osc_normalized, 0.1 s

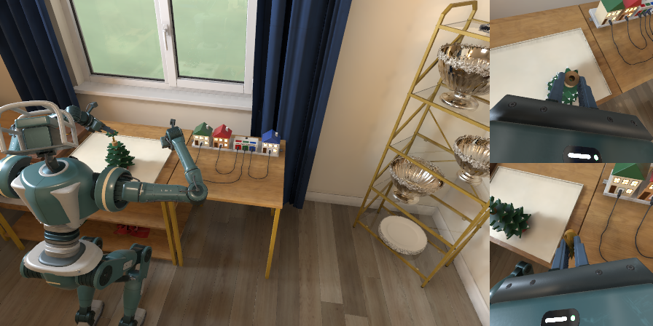R 457 -302 229, 57 34 -75, 53 -85 1, 12. L 475 34 270, 58 -36 -73, -54 -84 0, 25. Base. Camera -747 -815 1147, 77 8 -63, 14 -99 4

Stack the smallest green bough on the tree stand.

[0.000, 0.000, 0.000, 0.000, 0.000, 0.000, 1.00, 0.004, 0.002, -0.013, 0.000, 0.000, 0.000, 0.72, 0.000, 0.000, 0.000]
